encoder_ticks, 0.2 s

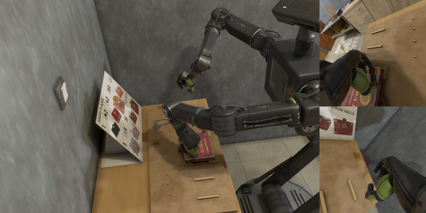R joints 113 55 -125 124 -121 88 -59, 442 -303 129, 1 0 -100, 64 -77 1, 21, tips 17 22 106, 17 72 108, 7 43 74, -10 41 65, -21 39 60. L joints 85 0 -108 56 -82 110 2, 481 71 45, -1 0 -100, 59 -81 0, 8, tips 17 -31 105, 18 -64 108, 7 -44 64, -10 -41 58, -21 -40 52. Torso joints 418. Base. Camera 550 969 992, 2 -80 -59, -99 6 -11
3338,2674,629,3460,673,3052,1382,21,17,22,106,17,72,108,7,43,74,-10,41,65,-21,39,60,3020,2048,824,2683,1111,3299,2067,8,17,-31,105,18,-64,108,7,-44,64,-10,-41,58,-21,-40,52,418,0,0,2048

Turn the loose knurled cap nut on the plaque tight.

3338,2674,629,3459,674,3052,1381,21,17,22,106,16,72,108,7,44,73,-10,41,66,-21,39,60,3068,2073,762,2859,1003,3233,1889,0,17,-34,104,19,-57,105,7,-44,64,-11,-42,57,-21,-40,52,418,0,0,2048
